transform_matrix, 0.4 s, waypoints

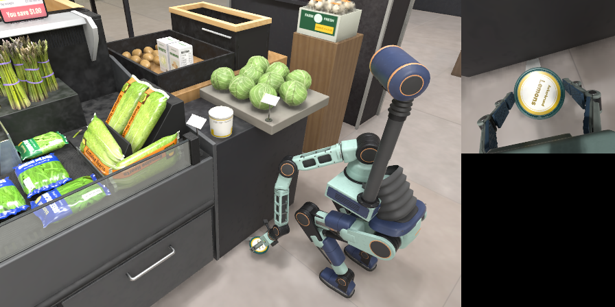R 375 266 50, 49 0 -87, 0 -100 0, 115. Camera -410 1216 1584, 60 -55 -58, -67 -74 0
matrix: 0.872 -0.002 0.490 0.375 -0.004 -1.000 0.003 0.266 0.490 -0.005 -0.872 0.050; gripper: 0.115

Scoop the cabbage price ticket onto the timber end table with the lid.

matrix: 0.846 -0.002 0.533 0.379 -0.004 -1.000 0.002 0.266 0.533 -0.004 -0.846 0.046; gripper: 0.105
